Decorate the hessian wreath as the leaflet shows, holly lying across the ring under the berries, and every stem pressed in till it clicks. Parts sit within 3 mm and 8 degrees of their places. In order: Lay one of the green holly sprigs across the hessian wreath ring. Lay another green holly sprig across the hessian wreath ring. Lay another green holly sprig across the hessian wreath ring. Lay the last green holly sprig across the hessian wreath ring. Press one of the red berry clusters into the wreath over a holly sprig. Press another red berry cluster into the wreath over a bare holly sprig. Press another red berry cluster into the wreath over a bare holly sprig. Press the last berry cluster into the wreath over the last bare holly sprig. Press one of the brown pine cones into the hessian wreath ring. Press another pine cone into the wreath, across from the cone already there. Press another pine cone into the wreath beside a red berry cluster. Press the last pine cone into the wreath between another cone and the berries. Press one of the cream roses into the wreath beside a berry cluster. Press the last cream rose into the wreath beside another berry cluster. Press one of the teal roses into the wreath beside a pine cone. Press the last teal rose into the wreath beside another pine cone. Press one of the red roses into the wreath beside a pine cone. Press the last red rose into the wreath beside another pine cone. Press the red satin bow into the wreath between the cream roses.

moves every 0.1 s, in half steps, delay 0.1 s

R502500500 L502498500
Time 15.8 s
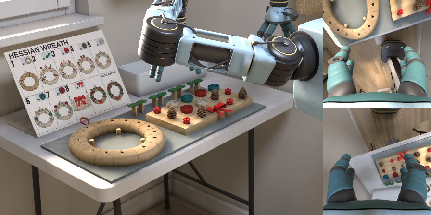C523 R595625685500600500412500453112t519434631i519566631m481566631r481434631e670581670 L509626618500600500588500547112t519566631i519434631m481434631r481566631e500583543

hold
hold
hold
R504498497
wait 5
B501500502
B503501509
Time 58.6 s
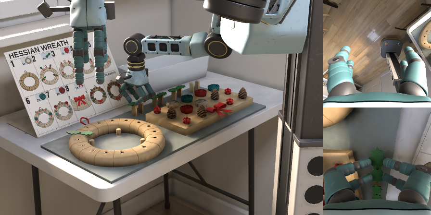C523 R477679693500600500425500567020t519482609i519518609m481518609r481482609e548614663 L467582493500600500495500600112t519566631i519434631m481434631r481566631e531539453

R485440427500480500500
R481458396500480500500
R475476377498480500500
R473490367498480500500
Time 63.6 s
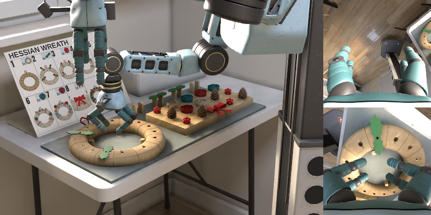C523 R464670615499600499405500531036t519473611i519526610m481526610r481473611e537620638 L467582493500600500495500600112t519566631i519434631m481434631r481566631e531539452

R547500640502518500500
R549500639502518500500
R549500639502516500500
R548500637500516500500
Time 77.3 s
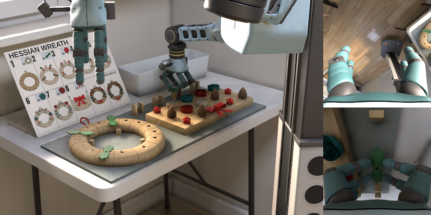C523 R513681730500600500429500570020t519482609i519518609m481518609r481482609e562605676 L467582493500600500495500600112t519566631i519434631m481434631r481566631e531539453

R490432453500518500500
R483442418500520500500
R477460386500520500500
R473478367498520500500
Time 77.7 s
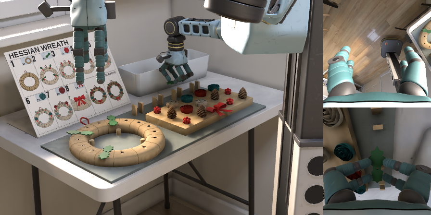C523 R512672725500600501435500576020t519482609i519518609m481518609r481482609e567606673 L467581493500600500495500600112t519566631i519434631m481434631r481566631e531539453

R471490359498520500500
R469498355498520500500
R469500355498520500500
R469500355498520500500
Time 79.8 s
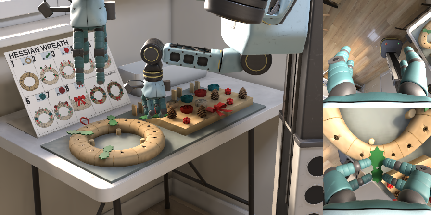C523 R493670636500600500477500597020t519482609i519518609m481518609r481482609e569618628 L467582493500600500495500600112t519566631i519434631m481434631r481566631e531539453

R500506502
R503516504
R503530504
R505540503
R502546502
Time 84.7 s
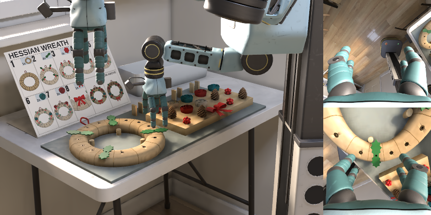C523 R494668638500600500475500597093t518446631i519555632m481555632r481445632e570618628 L467582493500600500495500600112t519566631i519434631m481434631r481566631e531539453

R589488578500490500500t500512500i500489500m500489500r500511500
R599496588500490500500t500513500i500489500m500488500r500511500
R604500591500490500500t500512500i500489500m500489500r500511500
R604500591500490500500t500512500i500489500m500489500r500511500
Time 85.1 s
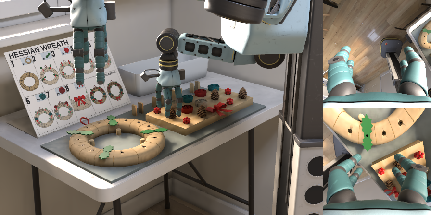C523 R509665651500600500469500595063t519462631i519542631m481541631r481458631e585611634 L467582493500600500495500600112t519566631i519434631m481434631r481566631e531539453

R604500591500490500500t500510500i500489500m500488500r500511500
R604500591500490498500t500505500i500488500m500488500r500512500
R605500593502490498500t500504500i500495500m500495500r500505500
R603500593502490500500i500494500m500495500r500506500e549452502
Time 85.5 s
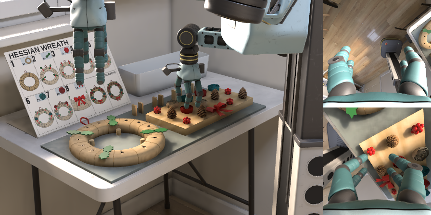C523 R523665663500600499464500593042t519473631i519531632m481530632r481469632e594604636 L467582493500600500495500600112t519566631i519434631m481434631r481566631e531539453

R605500593502490500500t500504500i500495499m500495499r500505499e536462487
R604500591502490500500t500501500i500498499m500499499r500502499e521478473
R604500591502490500500i500499500m500499500r500501500e514484479
R604500591502490500500t500499500e505494485
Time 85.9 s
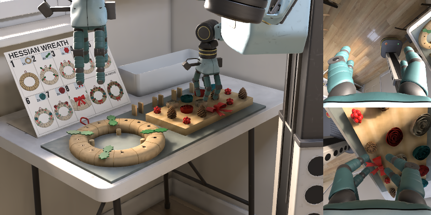C523 R539665678500600499459500591033t519476631i519525631m481525631r481475631e601598635 L467581493500600500495500600112t519566631i519434631m481434631r481566631e531539453

R604502589502490500500e498502490
R596504581500490498500e493508495
R583506569502490498500e497504507
R564508552502492498500e498500513
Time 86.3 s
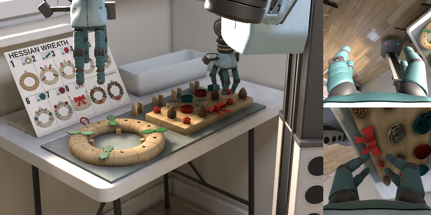C523 R556665693499600500454500589034t519475631i519526631m481525631r481475631e602597633 L467582493500600500495500600112t519566631i519434631m481434631r481566631e531539453

R545508540502494500500e498504509
R527506523e495506503
R513504512500498500500
hold
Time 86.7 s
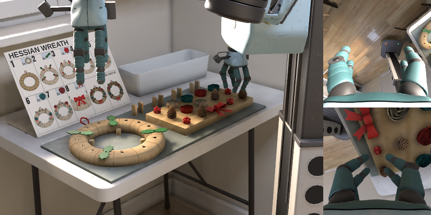C523 R565667700499600500450500587034t519475631i519526631m481525631r481475631e601598635 L467582493500600500495500600112t519566631i519434631m481434631r481566631e531539453

hold
hold
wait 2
R498514500
R498526500
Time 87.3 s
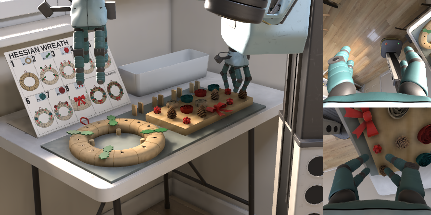C523 R565667700500600500450500587034t519475631i519526631m481525631r481475631e601598635 L467582493500600500495500600112t519566631i519434631m481434631r481566631e531539453

R496540501
R498548500
R498548500
R500542500
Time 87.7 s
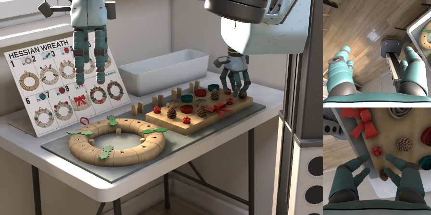C523 R564672701500600500450500587034t519475631i519526631m481525631r481475631e599600635 L467582493500600500495500600112t519566631i519434631m481434631r481566631e531539453

R500532500
R502524500t500506500i500493500m500493500r500507500
R502516500t500504499i500494498m500494498r500506498
Rt500514495i500478492m500478492r500522492
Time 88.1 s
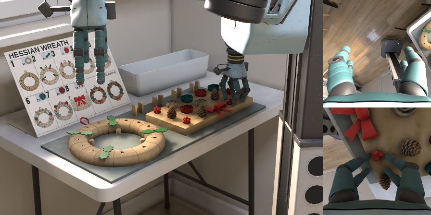C523 R564678701500600500450500587032t519476631i519525631m481524631r481476631e598601636 L467582493500600500495500600112t519566631i519434631m481434631r481566631e531539453

Rt500505500i500495500m500495500r500505500
R500502500t500498501i500503501
Rt500501500i500497500m500502502r500498502
Rt500514494i500476489m500481491r500519491
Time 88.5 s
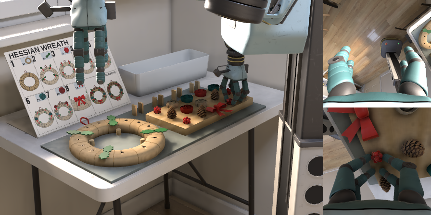C523 R564679700500600500450500587023t519481631i519519631m481513629r481487630e597601636 L467582493500600500495500600112t519566631i519434631m481434631r481566631e531539453

Rt500526486i500460476m500464476r500536476
Rt500530483i500457469m500462470r500538470
R500498500m500469475r500531475
R500496500t500529484i500456468m500468474r500532474
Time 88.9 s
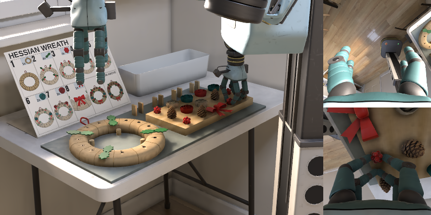C523 R564679700500600500450500587018t519483629i519517630m481505626r481495626e597602636 L467582493500600500495500600112t519566631i519434631m481434631r481566631e531539453

R502488500
R502478502
R500458500
R498436498
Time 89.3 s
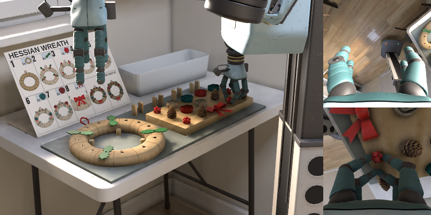C523 R564677700500600500450500587018t518483629i519517630m481505626r481495626e598601635 L467582493500600500495500600112t519566631i519434631m481434631r481566631e531539453

R480418490
R452412477
R419426461500500500500
R394454448
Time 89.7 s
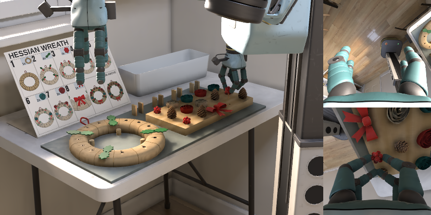C523 R560665698500600500450500587018t518483629i519517630m481505626r481495626e600599634 L467581493500600500495500600112t519566631i519434631m481434631r481566631e531539453

R376478440
R368492435500500502500
R366498433
R366500433
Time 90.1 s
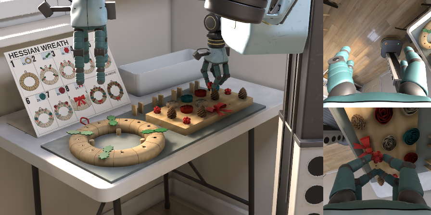C523 R543661690500600501450500587018t518483629i519517630m481505626r481495626e596603635 L467582493500600500495500600112t519566631i519434631m481434631r481566631e531539453

R366500435
R368498435
R368498435
R368498435
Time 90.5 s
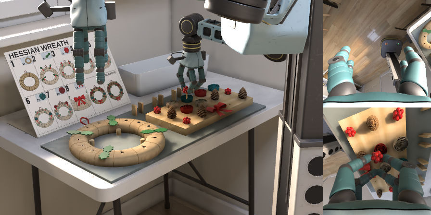C523 R522661679500600501450499587018t518483629i519517630m481505626r481495626e586611637 L467582493500600500495500600112t519566631i519434631m481434631r481566631e531539453

R368498435500500502500
R368498435
R368498435
R368498433
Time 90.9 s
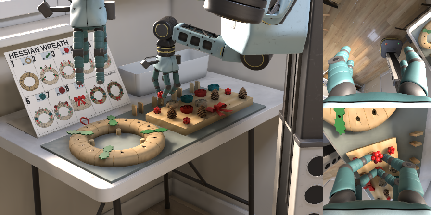C523 R498661667500600501450499587018t518483629i519517630m481505626r481495626e566619640 L467582493500600500495500600112t519566631i519434631m481434631r481566631e531539453

R368498433
R368498435
R368498435
R368498435t500529485i500456467
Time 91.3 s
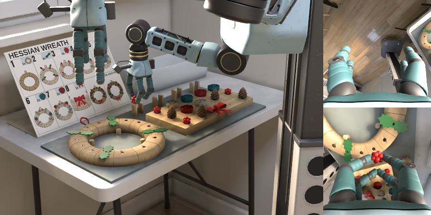C523 R479661658500600501450499587018t518483629i519517630m481505626r481495626e552621639 L467582493500600500495500600112t519566631i519434631m481434631r481566631e531539453

R368498435501498504500
R368498435
R377498437
R388502443500500502500
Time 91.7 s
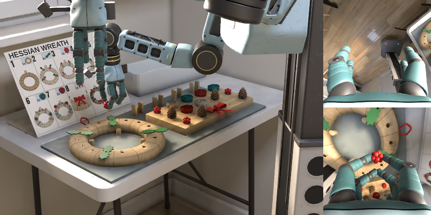C523 R457661647500600502450498586018t518483629i519517630m481505626r481495626e532619636 L467582493500600500495500600112t519566631i519434631m481434631r481566631e531539452

R411504453
R434506466
R459506478499500504500
R479504488
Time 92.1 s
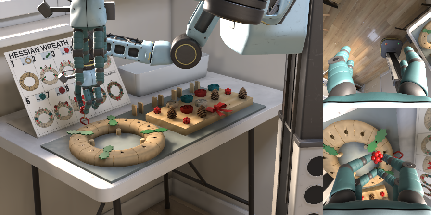C523 R441661639500600503450498587018t518483629i519517630m481505626r481495626e517614633 L467582493500600500495500600112t519566631i519434631m481434631r481566631e531539452

R493502495
hold
hold
hold
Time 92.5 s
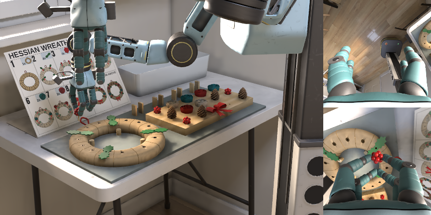C523 R438662637499600503450497587018t518483629i519517630m481505626r481495626e515613632 L467582493500600500495500600112t519566631i519434631m481434631r481566631e531539452

R502512502502500500500
R504524499
R504534499
R502538500502500500500
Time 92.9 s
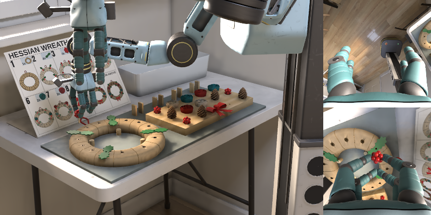C523 R438664637499600503450497586018t518483629i519517630m481505626r481495626e516613632 L467582493500600500495500600112t519566631i519434631m481434631r481566631e531539452

R502538502
R502534502
R502530502
R502528502
